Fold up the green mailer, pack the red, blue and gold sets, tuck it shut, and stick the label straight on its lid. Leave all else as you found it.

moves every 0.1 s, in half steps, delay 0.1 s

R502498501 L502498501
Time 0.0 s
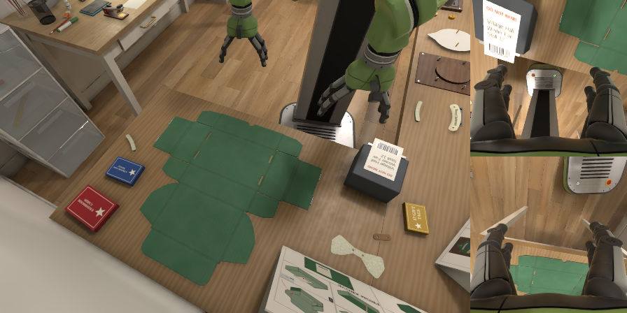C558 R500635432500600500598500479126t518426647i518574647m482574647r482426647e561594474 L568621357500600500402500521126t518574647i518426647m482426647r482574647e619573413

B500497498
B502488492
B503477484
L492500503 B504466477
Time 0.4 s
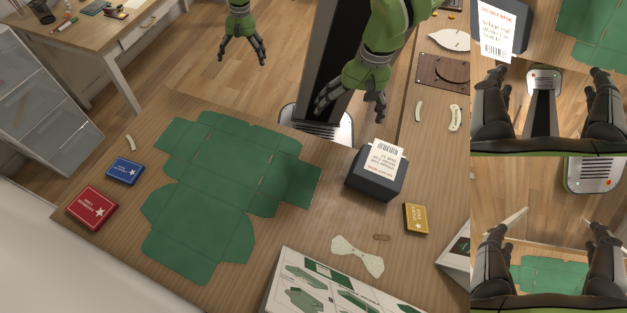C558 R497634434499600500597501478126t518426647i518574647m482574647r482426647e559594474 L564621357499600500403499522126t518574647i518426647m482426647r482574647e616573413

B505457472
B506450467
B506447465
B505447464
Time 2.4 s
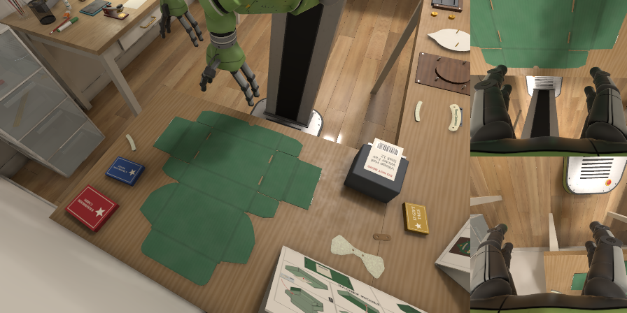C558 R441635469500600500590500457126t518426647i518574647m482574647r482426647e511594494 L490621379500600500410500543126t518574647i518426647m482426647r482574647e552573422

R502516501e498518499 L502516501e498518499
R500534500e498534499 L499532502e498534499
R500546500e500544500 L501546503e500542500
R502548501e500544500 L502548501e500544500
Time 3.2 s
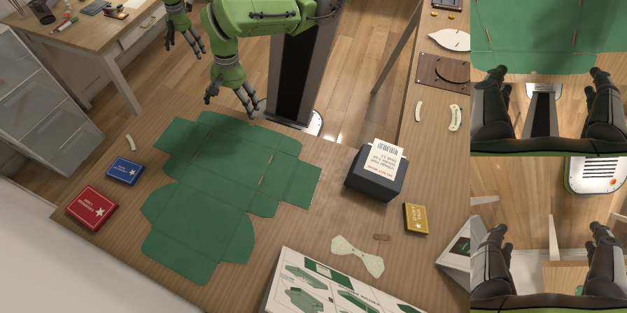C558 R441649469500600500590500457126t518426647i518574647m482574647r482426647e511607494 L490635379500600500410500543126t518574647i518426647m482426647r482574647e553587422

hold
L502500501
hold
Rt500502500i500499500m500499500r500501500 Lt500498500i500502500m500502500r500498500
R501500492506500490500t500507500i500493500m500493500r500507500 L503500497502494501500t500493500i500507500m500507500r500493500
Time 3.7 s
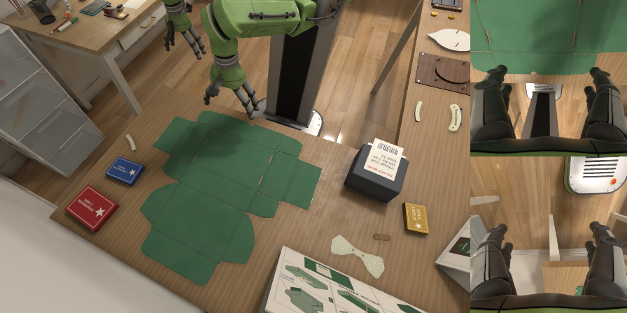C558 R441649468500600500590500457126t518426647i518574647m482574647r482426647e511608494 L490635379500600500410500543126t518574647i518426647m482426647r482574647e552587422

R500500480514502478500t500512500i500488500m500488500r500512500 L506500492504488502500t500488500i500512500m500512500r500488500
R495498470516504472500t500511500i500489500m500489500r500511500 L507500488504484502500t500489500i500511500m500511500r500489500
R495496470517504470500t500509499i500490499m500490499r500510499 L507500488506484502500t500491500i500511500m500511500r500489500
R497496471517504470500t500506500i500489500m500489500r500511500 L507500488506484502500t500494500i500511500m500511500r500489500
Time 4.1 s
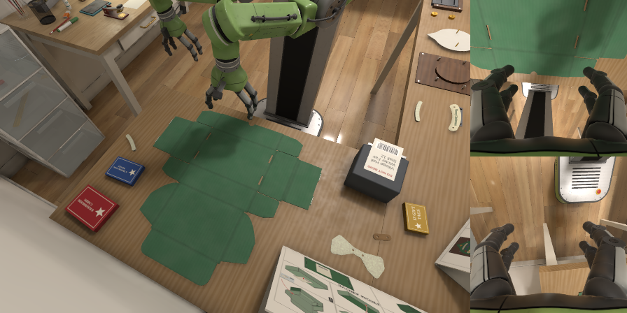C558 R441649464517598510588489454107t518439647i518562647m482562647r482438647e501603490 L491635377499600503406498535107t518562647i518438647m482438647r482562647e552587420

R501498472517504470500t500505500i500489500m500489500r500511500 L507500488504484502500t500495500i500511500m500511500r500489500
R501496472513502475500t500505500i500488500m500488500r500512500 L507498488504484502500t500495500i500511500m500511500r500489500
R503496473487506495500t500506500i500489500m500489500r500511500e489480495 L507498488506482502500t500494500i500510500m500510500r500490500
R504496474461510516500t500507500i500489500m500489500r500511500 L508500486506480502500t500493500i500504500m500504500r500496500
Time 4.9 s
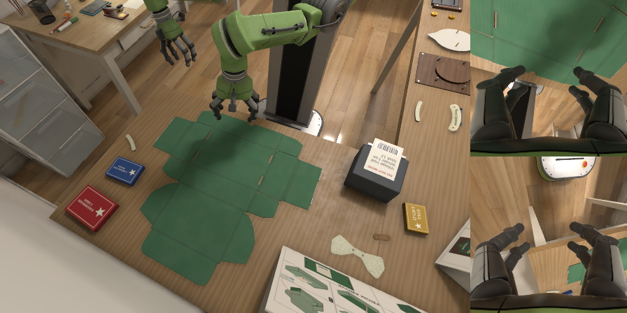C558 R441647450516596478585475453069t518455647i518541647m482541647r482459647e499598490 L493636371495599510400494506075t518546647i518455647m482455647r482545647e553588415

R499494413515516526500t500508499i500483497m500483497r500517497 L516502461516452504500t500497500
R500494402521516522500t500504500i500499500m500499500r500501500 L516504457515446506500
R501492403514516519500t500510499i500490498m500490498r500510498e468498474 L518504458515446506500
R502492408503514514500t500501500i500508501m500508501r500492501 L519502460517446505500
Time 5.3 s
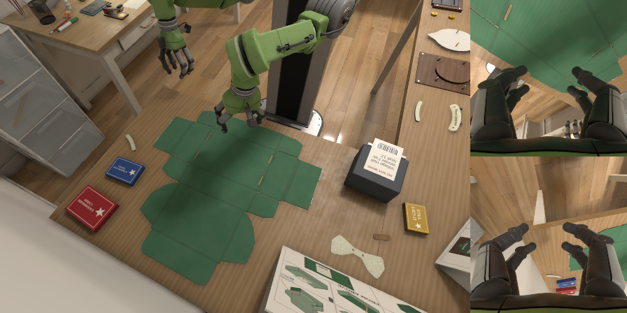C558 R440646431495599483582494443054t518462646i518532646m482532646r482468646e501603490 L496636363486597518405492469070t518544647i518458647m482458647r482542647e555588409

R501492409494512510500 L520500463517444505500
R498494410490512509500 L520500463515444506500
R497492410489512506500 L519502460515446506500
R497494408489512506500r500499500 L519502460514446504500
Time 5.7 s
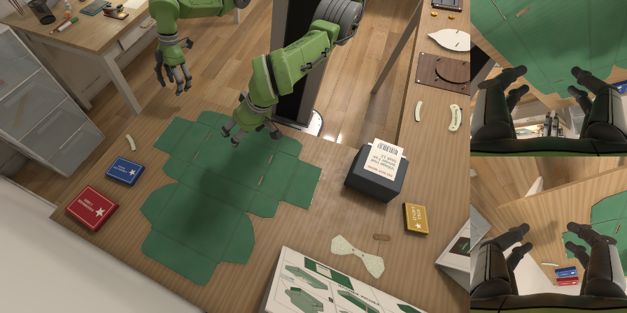C558 R439645411486597481576498435059t518463646i518537646m482537646r482463646e495604482 L499637354474594522427496432070t518543647i518458647m482458647r482542647e559589403

R497494408489512506500 L517502459513444501500
R497492408487512505500 L518502462511444500500
R497492410487512505500 L517500464507444499500
R497492410489512506500 L516500466505444493500
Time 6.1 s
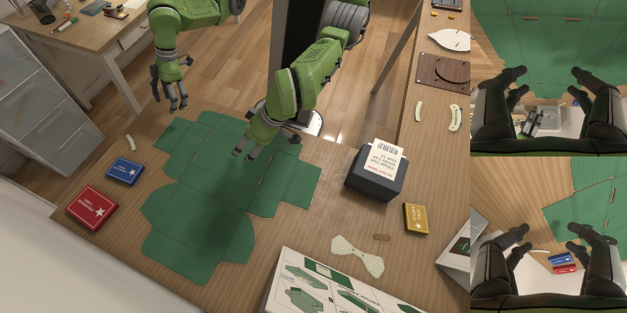C558 R438643389480595475570496429060t518462646i518538646m482538646r482462646e490603471 L502637344465592518461503408070t518543647i518458647m482458647r482542647e563591400

R498492410490512504500 L516500466501444492500
R497494408490512504500 L515500465494440493500
R497494408489512506500 L515502465490436494500
R497492410489512506500 L514502467493438497500
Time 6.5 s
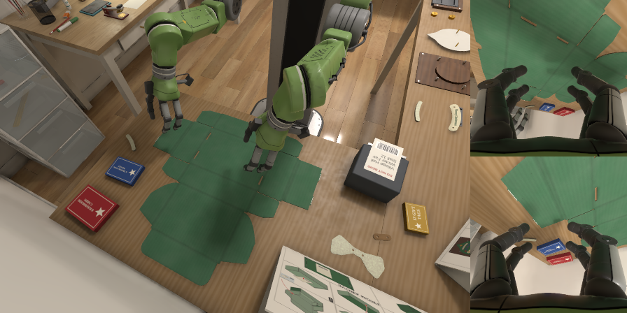C558 R437642369475592471563493423060t518462646i518538646m482538646r482462646e486600458 L506638336465594501505503400070t518543647i518458647m482458647r482542647e565593401

R496492412489512506500 L514502467497440501500
R497494410489512506500 L516502466497442507500
R499494415489510506500 L516502466493442512500
R497494449492506503500 L516502468493440512500
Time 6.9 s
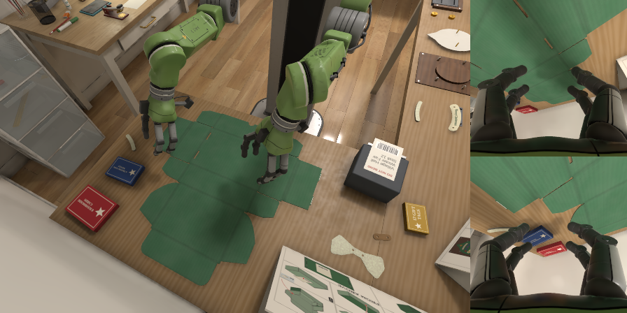C558 R436641348468589466556489418060t518462646i518538646m482538646r482462646e484594443 L509639327467593482548501412070t518543647i518458647m482458647r482542647e566596404

R499496487 L514500467494442508500
L513500469498444510500
R498500506499500502500 L511500468499446513500
R498500504 L515502465499446513500
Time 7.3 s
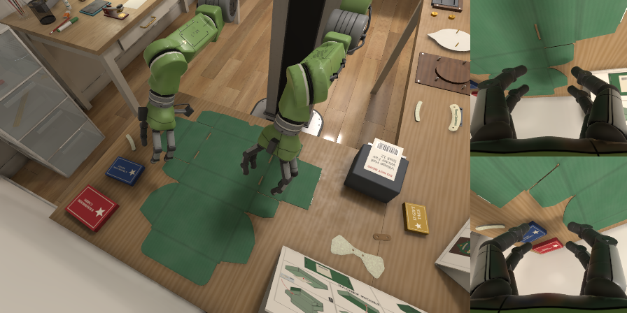C558 R436640344466587465554487417060t518462646i518538646m482538646r482462646e483591439 L512639319471589466581504441070t518543647i518458647m482458647r482542647e567599406

L515502465499446513500
L513502464499444508500
L513500464500444506500
L512500466498444504500
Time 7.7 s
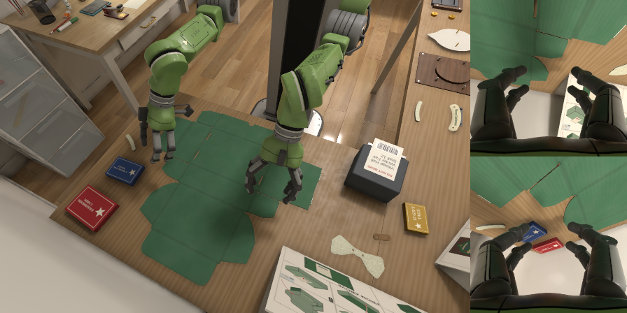C558 R436640344466587465554488417060t518462646i518538646m482538646r482462646e483592439 L515640310481588456597511479070t518543647i518458647m482458647r482542647e566598405

L510500470499446502500
L505498483500466500500
L502496494
hold
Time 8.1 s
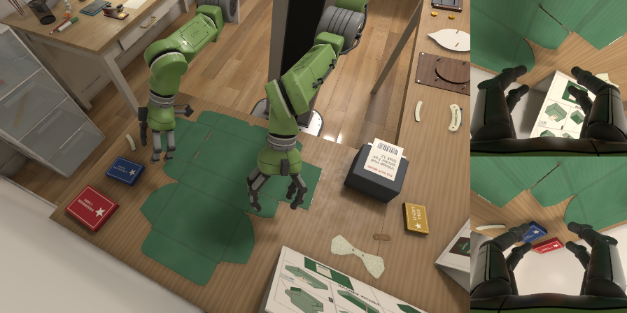C558 R436640344466587465554488417060t518462646i518538646m482538646r482462646e484592439 L517640304493587452599512509070t518543647i518458647m482458647r482542647e561594400

hold
hold
hold
R500498504 L500498504
hold
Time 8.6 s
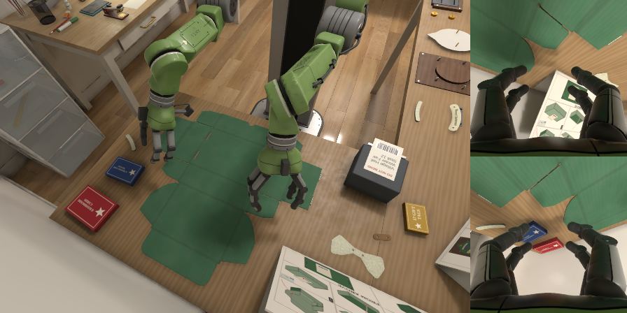C558 R436640344466587465554488417060t518462646i518538646m482538646r482462646e483592439 L517640304494587452599512509070t518543647i518458647m482458647r482542647e561594400

hold
hold
R499528502 L502528501
R497560501 L502560501
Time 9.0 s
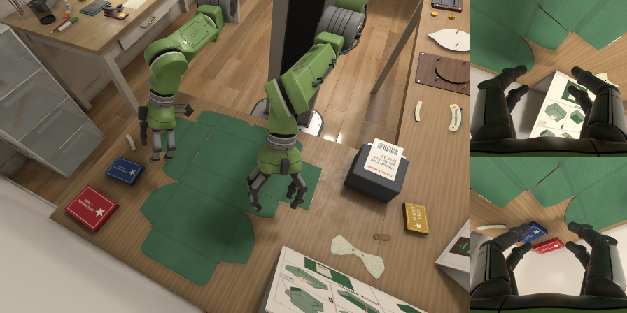C558 R436641344466587465554488417060t518462646i518538646m482538646r482462646e484592439 L517641305494587451599512509070t518543647i518458647m482458647r482542647e561594401

R495574502 L500574500
R495570502 L500570500
R500554504 L501554503499500502500
R507532505 L500534506
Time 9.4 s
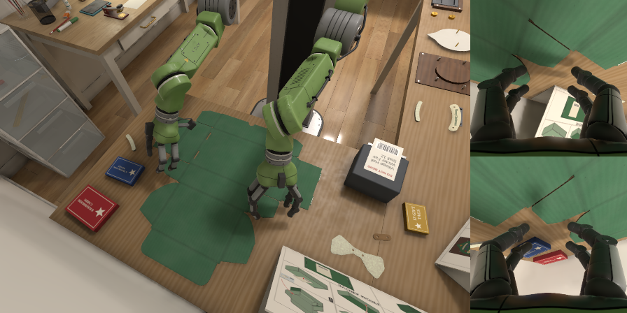C558 R435656344466587465554488417060t518462646i518538646m482538646r482462646e483593438 L517656304494588452599512509070t518543647i518458647m482458647r482542647e561595400

R518514510 L497514518
R527506518 L497506533
R539506542 L510506558
R545506569t501499501 L526506578
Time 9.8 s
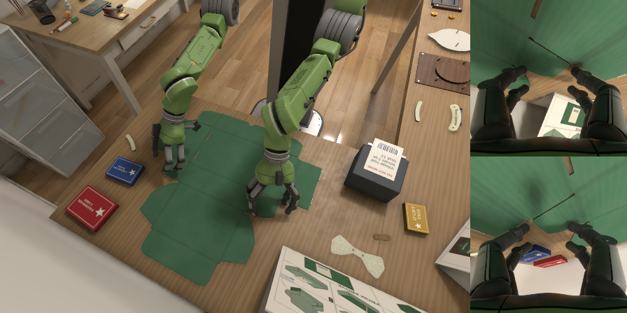C558 R439659346466587465555488417059t518463646i518538646m482538646r482462646e485595440 L516659309494587451599512509069t518543647i518458647m482458647r482542647e562597403

R545504579 L534504584t501501500
R540504580t501497501 L537504578
R535506573 L533504570
R531506565t501497500 L531506565
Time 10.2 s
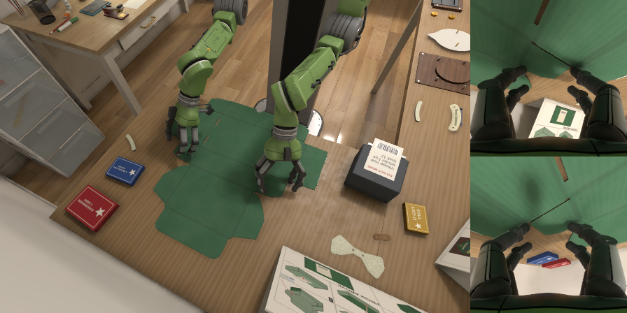C558 R448658362466587464555488417059t518463647i518538646m482538646r482462646e491605457 L523658325493587451599513509069t518542647i518458647m482458647r482542647e570607418

R530506558 L528506557t501502500
R528506553 L526506552
R522506546 L524506547
R519506538 L519504538
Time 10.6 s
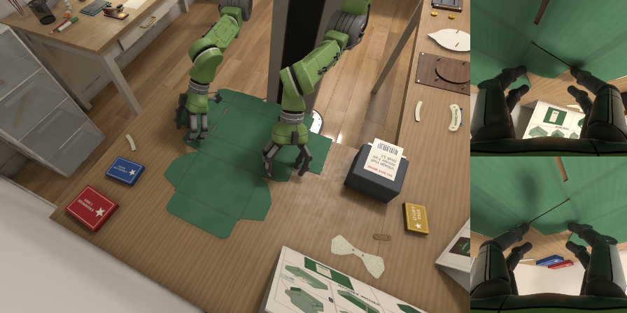C558 R453658374465587464555488417060t519462646i518538646m482538646r482462646e496609469 L529659337493587451599512509068t518542646i518458647m482458647r482542647e577611429

R512506524t500498501 L510504524t501503500
hold
hold
Lt500502500
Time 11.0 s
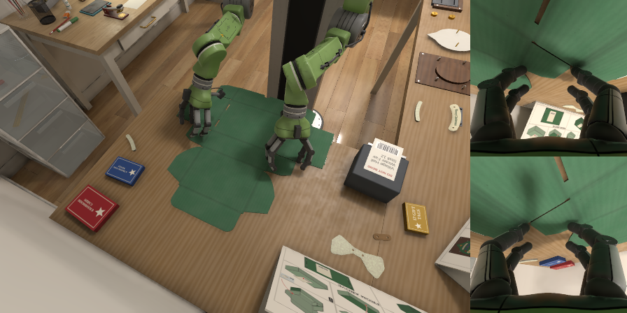C558 R455658377465587465555488417060t518463647i518538646m482538646r482462646e497610474 L530658340493587451599512509069t519543646i518458647m482458647r482542647e580612433

R501500503 L501502507500500500500
R497474497502494496500t501497500 L497482523496506500500
R491444490504486495500 L490462544489512500500
R485440483507474494500t500500499 L486466570481518499500
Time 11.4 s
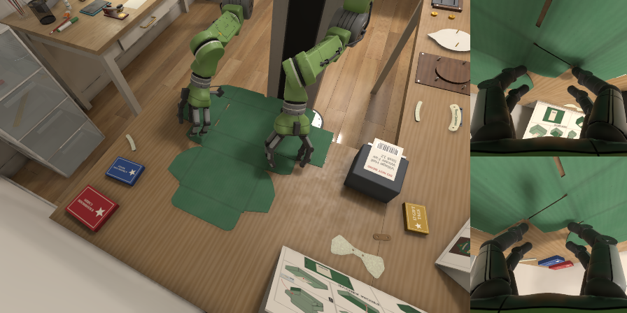C558 R455655376468588465557488419062t519460647i518538646m482538646r482462646e497609473 L530656343492586450599512506071t519544646i518458647m482458647r482542647e581613434

R482456482512462492500t499502500 L483490593477522499500t500499500
R479470478515458489500 L483500599475524498500
R478476476515458489500 L483504599477526499500
R478480476515456489500 L481506596477526499500t500499500
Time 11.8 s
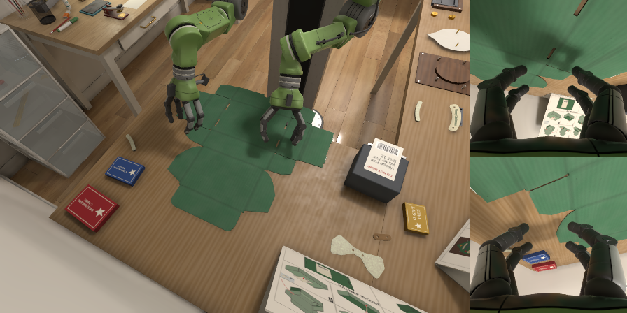C558 R451646372484593467577491436060t518462647i518538646m482538646r482462646e491605464 L526653362484577438599510487070t519544646i518458647m482458647r482542647e592614449

R481480477515456489500 L481504596477526499500
R481480477513458490500 L483504599477526499500
R481482477513458490500 L483506597477526499500
R480482476515456489500 L485518587478524500500
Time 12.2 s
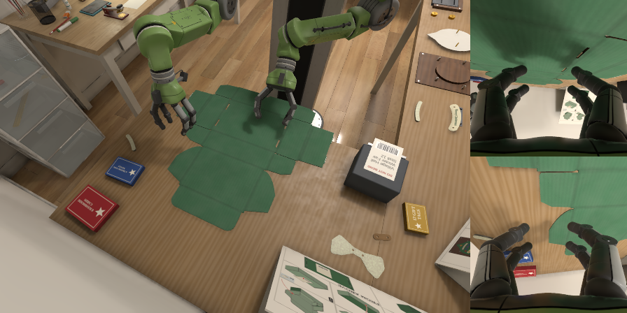C558 R447643367501597474592489463060t518462647i518538646m482538646r482462646e482597452 L521654383473565429595505468070t519543646i518458647m482458647r482542647e608613455

R480482476515456489500 L488530571480520500500
R480482476515458491500 L493532543489512500500
R481484477512462492500 L498524516
R490488487507476494500 L500516504
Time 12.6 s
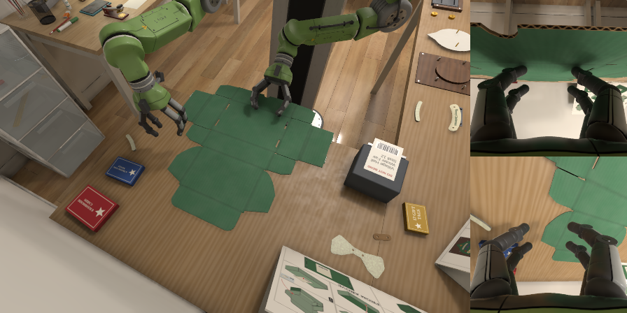C558 R443640362514598487598485490060t518462647i518538646m482538646r482462646e472583438 L519658395465557426590500457069t519543646i518458647m482458647r482542647e617612451

R498494499 L503516503i500497500
L503510503
R501496503499500502500 Li500497500
Li500497500
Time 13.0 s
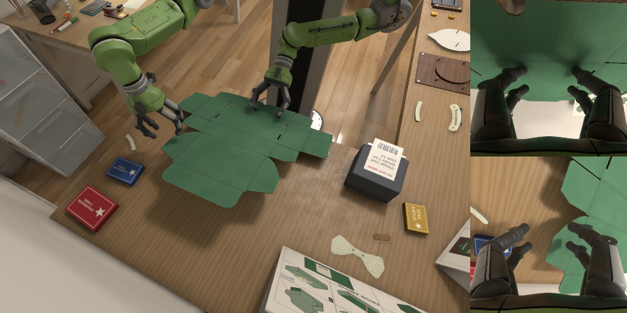C558 R442638361517598492598482500060t518462647i518538646m482538646r482462646e469577433 L519660395464557426590501457069t519543646i518458646m482458647r482542647e617612451

hold
hold
hold
R501500503
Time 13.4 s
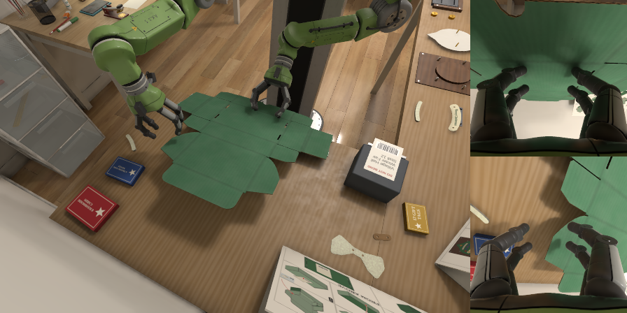C558 R442638360517598492599483500060t518462647i518538646m482538646r482462646e469577433 L519661395464557426590501457070t519543646i518458646m482458647r482542647e617612451

Li500497501
Rt500505500i500514500m500514500r500509501
Rr500506502
Ri500514500m500514500r500507502
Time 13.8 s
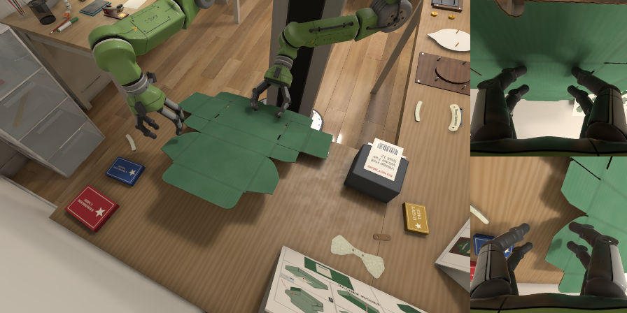C558 R442638361517598491599483500064t518464647i518544647m482544647r482465647e469577433 L519660395464557426590501457070t519543646i518458647m482458647r482542647e617612451

Ri500511500m500511500r500508501
Ri500508500m500508500r500509500
Ri500507500m500507500r500510500 Li500496500
Rr500510499
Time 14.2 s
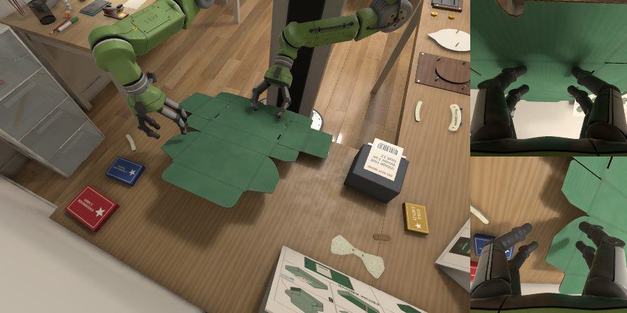C558 R442638361517598491599483500075t518467647i518557647m482557647r482474648e469577433 L519661395464557426590501457070t519543646i518458647m482458647r482542647e617612451

Rr500510499
Rr500510499
Rr500510498
Rr500510498
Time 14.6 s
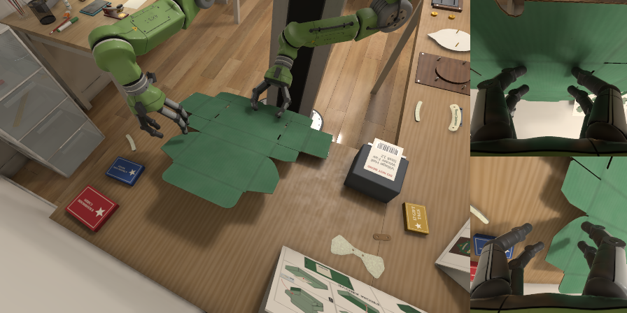C558 R442638361517598491599483500077t518467647i518560647m482560647r482484648e469577433 L519661395464557426590501457070t519543646i518457647m482458647r482542647e617612451

Rr500507498
hold
R500508504499500497500
R500526506498498495500
